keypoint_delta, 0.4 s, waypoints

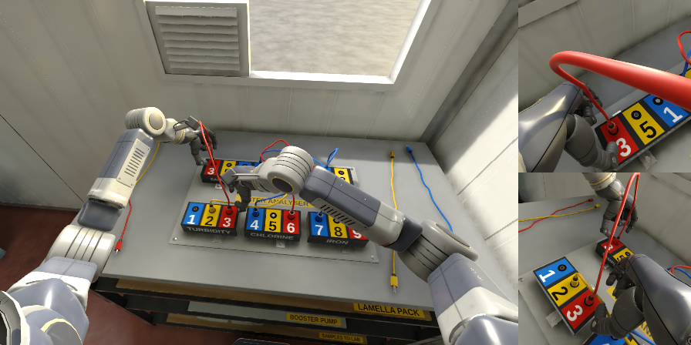R -66 493 359, -32 94 -13, -38 0 92, 19, tips 17 23 107, 17 71 108, 7 43 74, -10 40 66, -21 39 59. L -155 509 544, 33 94 -9, -27 0 -96, 39, tips 14 -10 115, 15 -85 115, 6 -43 74, -10 -41 64, -22 -39 59. Base. Camera 1388, 0 73 68, 100 0 0

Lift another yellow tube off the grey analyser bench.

R537380512503502504504502495t500501500i500500500m500500500r500500500l500500500 L486460504501500504499500496t500500500i500501500m500500500r500500501l501500500 B500500500
